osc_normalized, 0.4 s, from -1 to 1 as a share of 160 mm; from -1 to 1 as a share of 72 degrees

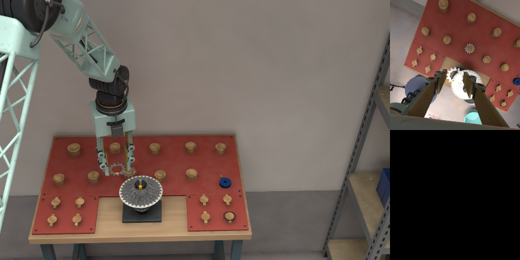R 663 -263 185, 1 1 -100, 31 -95 -1, 55. Base. Camera -514 -428 1343, 76 -5 -65, -4 -100 3

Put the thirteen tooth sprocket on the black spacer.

[-0.181, -0.386, -0.021, -0.002, -0.003, -0.045, 0.48, 0.000, 0.000, 0.000]
